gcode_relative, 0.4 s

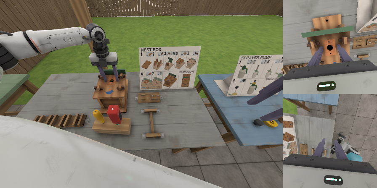R 369 -264 327, 0 0 -100, -95 -32 0, 40. L 509 334 153, 0 0 -100, 35 -94 0, 62. Base. Head 17 52. Camera 142 22 563, 59 18 -78, 29 -96 0

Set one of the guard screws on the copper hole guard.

T2 G91 G1 X2.5 Y-14.6 Z37.1 A0.0 B0.0 C0.0 S25.8
